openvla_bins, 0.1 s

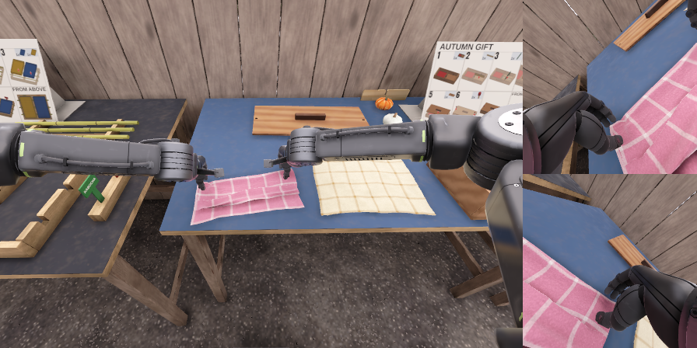R 68 -10 635, -1 66 75, -11 -75 65, 31, tips 13 18 104, 18 61 105, 3 61 105, -11 62 102, -23 63 92. L -162 22 598, -1 66 75, 11 75 -66, 23, tips 13 -22 104, 18 -57 105, 3 -57 105, -11 -58 102, -23 -59 92. Base. Head 0 46. Camera 483, 0 -69 -72

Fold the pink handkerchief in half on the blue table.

127 129 128 128 128 128 126 128 128 128 128 128 128 128 128 128 128 128 128 128 128 128 128 130 128 128 128 128 88 128 126 128 128 131 128 128 131 128 128 131 128 128 130 128 128 128 128 128 128
